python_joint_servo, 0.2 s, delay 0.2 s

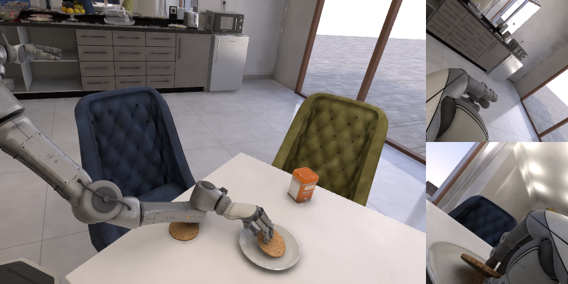R joints 6 42 10 47 -47 -60 109, 388 -922 778, -7 -68 -73, -8 -73 68, 8, tips 17 38 133, 25 63 136, 7 62 134, -11 60 131. L joints 30 21 -39 140 -16 -85 132, 579 59 1143, 65 -75 -16, -74 -66 10, 104, tips 9 10 133, 25 -112 135, 6 -113 135, -11 -113 131. Torso joints 721. Camera -301 -941 1454, 83 27 -48, 36 -93 10
right.servo_j([0.099, 0.740, 0.168, 0.813, -0.816, -1.040, 1.900])
right.gripper.move(0.008)
right.move_thumb(0.017, 0.038, 0.133)
right.move_index(0.025, 0.063, 0.136)
right.move_middle(0.007, 0.062, 0.134)
right.move_ring(-0.011, 0.060, 0.131)
left.servo_j([0.518, 0.366, -0.682, 2.435, -0.275, -1.490, 2.298])
left.gripper.move(0.104)
left.move_thumb(0.009, 0.010, 0.133)
left.move_index(0.025, -0.112, 0.135)
left.move_middle(0.006, -0.113, 0.135)
left.move_ring(-0.011, -0.113, 0.131)
torso.move(0.721)

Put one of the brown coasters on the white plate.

right.servo_j([0.070, 0.720, 0.236, 0.990, -0.597, -1.094, 1.660])
right.gripper.move(0.034)
right.move_thumb(0.015, 0.026, 0.134)
right.move_index(0.025, 0.075, 0.136)
right.move_middle(0.007, 0.075, 0.135)
right.move_ring(-0.011, 0.075, 0.131)
left.servo_j([0.519, 0.366, -0.682, 2.435, -0.274, -1.491, 2.298])
